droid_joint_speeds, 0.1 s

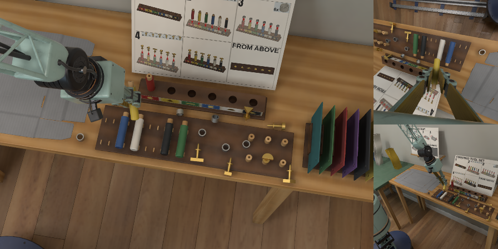R joints 29 31 126 -37 4 -7, 643 -360 121, 28 -20 -94, -20 94 -26, 20. Torso joints 148. Base. Camera 216 -661 1278, 33 11 -94, 31 -95 0

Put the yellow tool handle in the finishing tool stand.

[0.49, 0.11, 0.20, -0.65, -1.36, 0.36, 1.00, 0.000, 0.000, 0.000, 0.00]
